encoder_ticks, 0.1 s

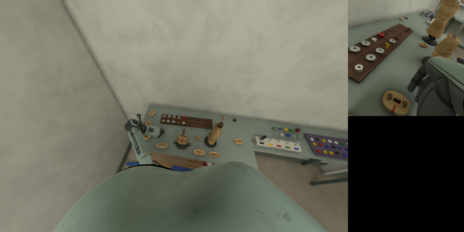R joints 10 16 79 -39 -105 122, 532 -229 28, 17 -17 -97, -70 -71 0, 35, tips 20 19 136, 20 93 137, 8 52 89, -13 48 80. Torso joints 695. Base. Head -40 54. Camera 87 -47 886, 46 -38 -81, -64 -77 0
2166,2236,2947,1605,856,3436,35,20,19,136,20,93,137,8,52,89,-13,48,80,695,0,0,2048,1598,2658

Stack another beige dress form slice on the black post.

2174,2242,2918,1607,882,3439,32,20,21,134,20,91,137,8,52,89,-13,48,79,695,0,0,2048,1598,2658
